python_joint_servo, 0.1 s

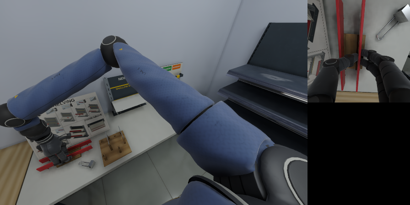R joints 105 -7 -111 95 -66 12 10, 622 270 43, 0 0 -100, -100 -5 0, 0, tips 0 -11 175, 15 12 178, -15 12 177. Torso joints 628. Base. Camera 133 -42 657, 69 -38 -61, -48 -88 0
arm.servo_j([1.831, -0.126, -1.938, 1.665, -1.151, 0.217, 0.171])
arm.gripper.move(0.000)
arm.move_thumb(0.000, -0.011, 0.175)
arm.move_index(0.015, 0.012, 0.178)
arm.move_middle(-0.015, 0.012, 0.177)
torso.move(0.628)
base.move(0.000, 0.000, 0.000)

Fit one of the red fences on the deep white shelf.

arm.servo_j([1.855, -0.116, -1.917, 1.675, -1.167, 0.237, 0.172])
arm.move_thumb(0.000, 0.010, 0.164)
arm.move_index(0.015, -0.006, 0.169)
arm.move_middle(-0.015, -0.005, 0.169)
